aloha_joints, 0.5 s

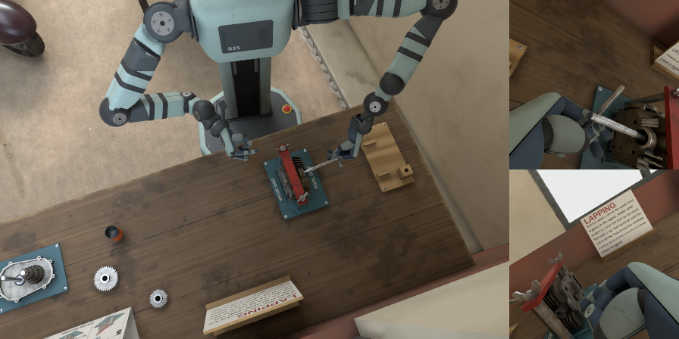R joints 50 45 57 131 -67 25 -70, 378 -14 101, 28 94 -17, 96 -29 -1, 0, tips 17 37 67, 15 40 104, 5 37 62, -8 34 55. L joints 138 74 12 127 9 2 23, 433 202 116, 18 -94 -29, -61 -33 72, 0, tips 12 -52 97, 18 -36 103, 4 -25 95, -9 -37 46. Torso joints 771. Base. Camera 834 -45 1335, -31 2 -95, 13 99 -2
[2.408, 1.286, 0.204, 2.217, 0.157, 0.030, 0.399, 0.00, 0.012, -0.052, 0.097, 0.018, -0.036, 0.103, 0.004, -0.025, 0.095, -0.009, -0.037, 0.046, 0.869, 0.779, 0.999, 2.284, -1.173, 0.438, -1.215, 0.00, 0.017, 0.037, 0.067, 0.015, 0.040, 0.104, 0.005, 0.037, 0.062, -0.008, 0.034, 0.055, 0.771, 0.000, 0.000, 0.000]

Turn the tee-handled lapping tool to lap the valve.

[2.262, 0.938, 0.433, 1.842, 0.430, -0.810, 1.492, 0.00, 0.020, -0.072, 0.081, 0.014, -0.021, 0.094, 0.003, -0.023, 0.094, -0.009, -0.036, 0.047, 0.869, 0.775, 1.001, 2.283, -1.173, 0.443, -1.217, 0.00, 0.018, 0.037, 0.068, 0.015, 0.040, 0.104, 0.005, 0.037, 0.062, -0.008, 0.034, 0.055, 0.770, 0.000, 0.000, 0.000]
